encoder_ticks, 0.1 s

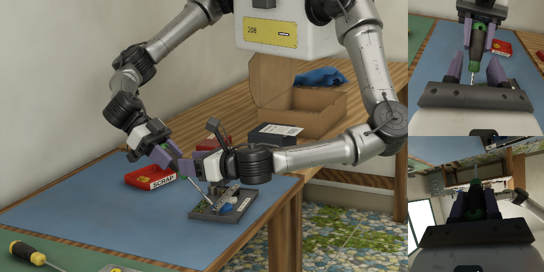R joints 61 9 -75 66 -73 58 -67, 549 116 154, -21 77 -60, -97 -26 0, 32. L joints 27 42 -40 89 -50 47 -86, 534 173 153, 25 -96 -14, -97 -26 0, 46. Torso joints 386. Base. Camera 1454 1329 707, -61 -73 -31, -76 65 -5
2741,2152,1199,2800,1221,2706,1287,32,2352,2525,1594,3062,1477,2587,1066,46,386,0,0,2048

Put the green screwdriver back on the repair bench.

2741,2151,1199,2799,1220,2706,1287,0,2353,2504,1587,3041,1470,2586,1053,46,386,0,0,2048
